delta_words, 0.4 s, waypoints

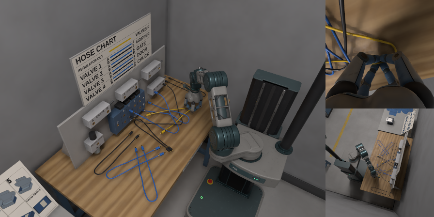R 209 1111 1172, 0 100 0, 99 0 -14, 2, tips 0 -10 156, 13 0 157, 0 11 157, -11 0 156. Base. Camera 1146, 1 69 73, 100 -1 0

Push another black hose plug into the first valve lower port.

R right 1 up 2 away 1 tipaway 0 close 2t500509495i487500492m500485492r514500492 B500500500
